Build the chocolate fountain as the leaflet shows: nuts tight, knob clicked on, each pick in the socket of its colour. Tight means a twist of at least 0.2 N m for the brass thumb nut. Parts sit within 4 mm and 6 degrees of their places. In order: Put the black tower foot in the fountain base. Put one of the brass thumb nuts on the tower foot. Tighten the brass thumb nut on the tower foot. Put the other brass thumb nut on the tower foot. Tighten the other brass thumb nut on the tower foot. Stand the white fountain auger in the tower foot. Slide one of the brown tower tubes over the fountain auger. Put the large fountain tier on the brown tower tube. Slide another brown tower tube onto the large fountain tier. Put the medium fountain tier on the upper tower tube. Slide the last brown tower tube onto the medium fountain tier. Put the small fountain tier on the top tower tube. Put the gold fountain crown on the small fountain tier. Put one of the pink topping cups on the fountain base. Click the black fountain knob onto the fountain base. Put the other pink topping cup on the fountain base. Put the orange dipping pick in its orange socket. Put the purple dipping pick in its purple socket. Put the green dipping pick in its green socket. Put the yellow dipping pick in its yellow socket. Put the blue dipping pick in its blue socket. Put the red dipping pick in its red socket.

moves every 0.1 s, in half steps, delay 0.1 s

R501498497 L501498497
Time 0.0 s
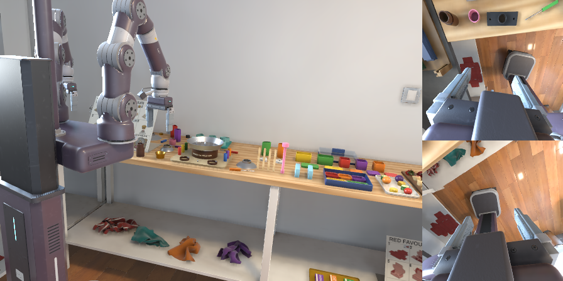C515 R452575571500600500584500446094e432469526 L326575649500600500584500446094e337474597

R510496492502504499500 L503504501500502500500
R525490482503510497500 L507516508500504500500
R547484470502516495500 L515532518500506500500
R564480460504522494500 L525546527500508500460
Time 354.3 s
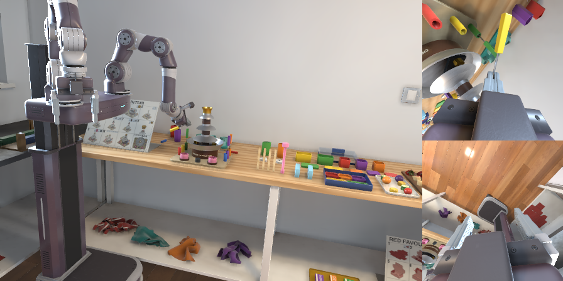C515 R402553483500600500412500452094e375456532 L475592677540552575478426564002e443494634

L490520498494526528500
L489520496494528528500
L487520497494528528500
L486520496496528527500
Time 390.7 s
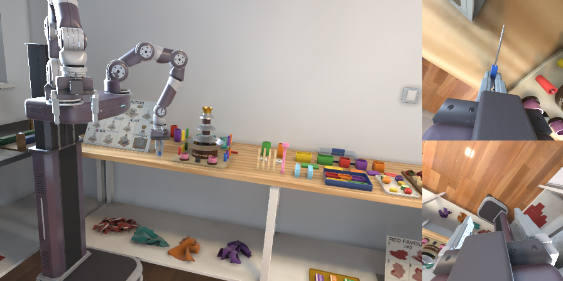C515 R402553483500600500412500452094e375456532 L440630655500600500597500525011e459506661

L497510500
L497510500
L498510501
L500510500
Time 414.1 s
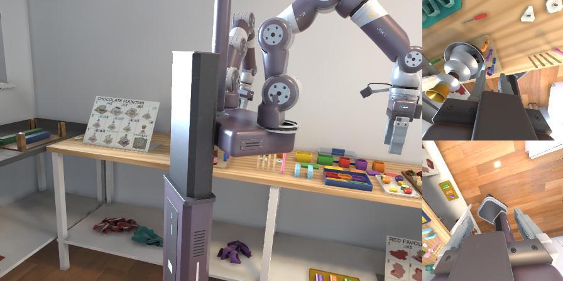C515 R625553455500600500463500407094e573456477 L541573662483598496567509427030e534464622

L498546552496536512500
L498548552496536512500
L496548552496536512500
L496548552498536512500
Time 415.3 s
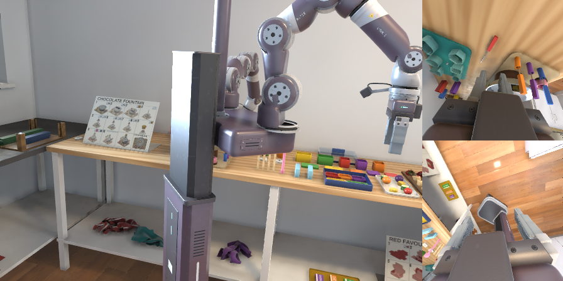C515 R625553456500600500463500407094e573456477 L540606692458590507494505400030e545506643

L498562518496534510500
L500554510498530508500
L500544504498524506500
L500530500500514504500
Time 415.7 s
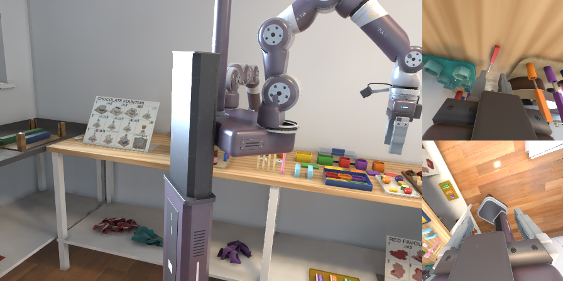C515 R625553456500600500463500407094e573456477 L540620696454587515471501404030e547519644

L498518500
L500506500
hold
L500498498
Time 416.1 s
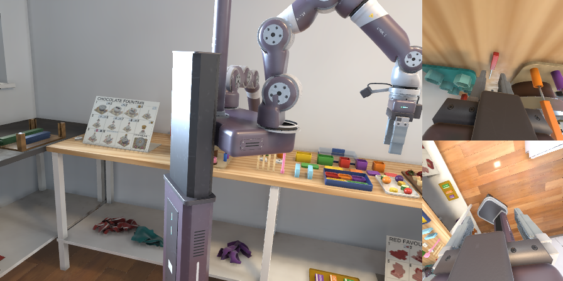C515 R625553455500600500463500407094e573456477 L540625697453587517465500406030e547524644

hold
L498498498
hold
hold
L498496496
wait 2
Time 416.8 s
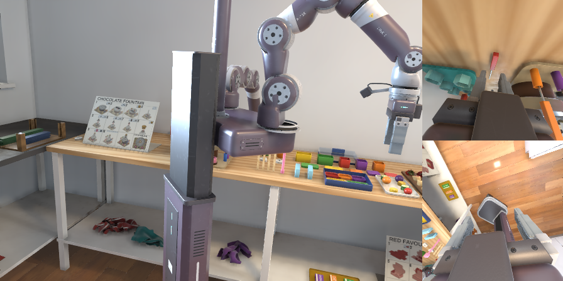C515 R625553456500600500463500407094e573456477 L540624696453587518465500406030e547524644

hold
L500510500
L502522500
L502528500
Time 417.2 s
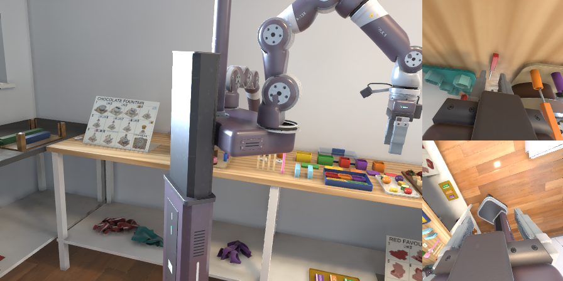C515 R625553455500600500463500407094e573456477 L540626697453587517465500406030e548525644

L502526500
L500522498
L500516498
hold
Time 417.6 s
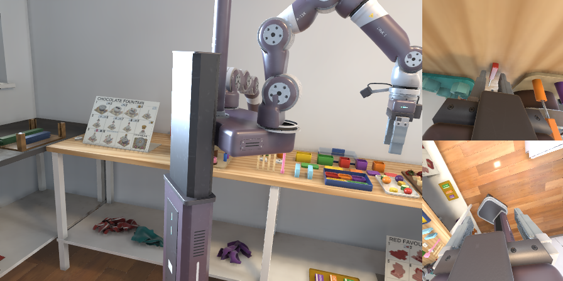C515 R625553456500600500463500407094e573456477 L541632697453587517465500406030e548531644

hold
hold
L498498498500500500479
hold
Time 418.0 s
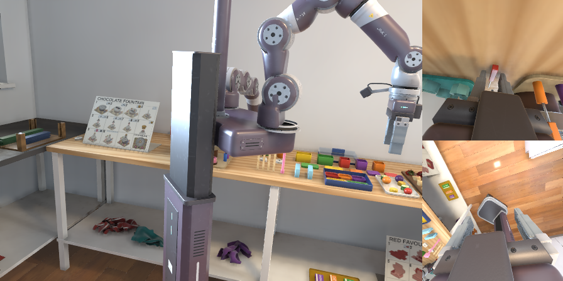C515 R625553456500600500463500407094e573456477 L541632697453587517465500406030e548533644

hold
hold
hold
L500498498500500500497
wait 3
L498486498
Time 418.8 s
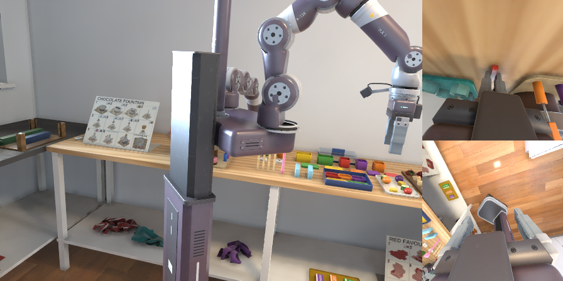C515 R625553455500600500463500407094e573456477 L541632697453587517465500406011e548533644

L498472500
L498450500506494494500
L498432500510486488500
L496418502516478482500
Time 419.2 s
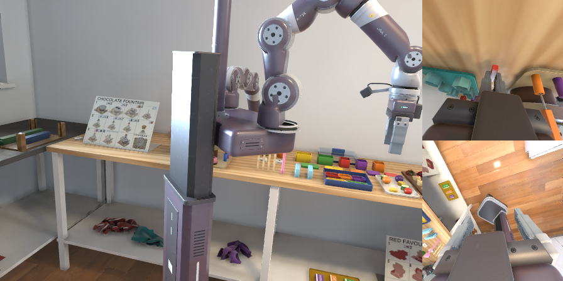C515 R625553456500600500463500407094e573456477 L541625697455587518468503405011e547527644

L494416504518474480500
L488416506518474478500
L484414508518474478500
L478416510520472478500
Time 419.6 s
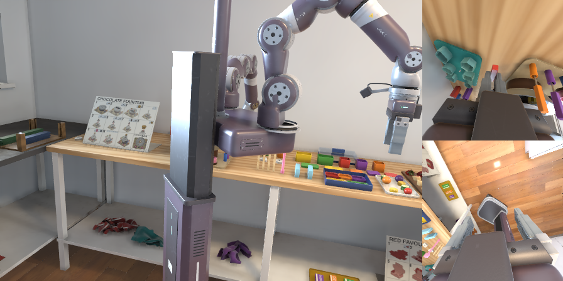C515 R625553455500600500463500407094e573456477 L539609698465591523486519403011e544506644

L472418510520472478500
L466422510520474478500
L462422512520474478500
L456426512518474478500
